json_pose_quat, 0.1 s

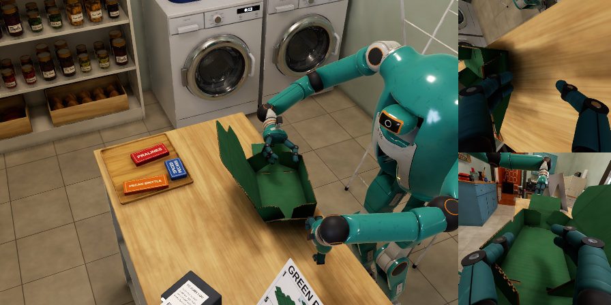R 467 -134 941, 22 97 -10, 96 -19 20, 63, tips 0 -43 146, 12 34 146, -12 40 147. L 559 209 930, -18 -50 -85, 28 80 -53, 70, tips 0 44 146, 12 -43 146, -12 -43 147. Base. Camera 1157 926 2044, -32 -69 -65, -91 41 0
{"right": {"position": [0.467, -0.134, 0.941], "rotation": [0.364, -0.529, -0.521, -0.563], "gripper": 0.063, "thumb": [0.000, -0.043, 0.146], "index": [0.012, 0.034, 0.146], "middle": [-0.012, 0.040, 0.147]}, "left": {"position": [0.559, 0.209, 0.930], "rotation": [0.049, -0.162, -0.947, 0.272], "gripper": 0.070, "thumb": [0.000, 0.044, 0.146], "index": [0.012, -0.043, 0.146], "middle": [-0.012, -0.043, 0.147]}, "base": [0.000, 0.000, 0.000]}

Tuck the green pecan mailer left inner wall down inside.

{"right": {"position": [0.467, -0.134, 0.932], "rotation": [0.361, -0.523, -0.522, -0.569], "gripper": 0.058, "thumb": [0.000, -0.040, 0.146], "index": [0.012, 0.034, 0.147], "middle": [-0.012, 0.036, 0.147]}, "left": {"position": [0.554, 0.192, 0.947], "rotation": [0.048, -0.162, -0.952, 0.256], "index": [0.012, -0.043, 0.147]}}
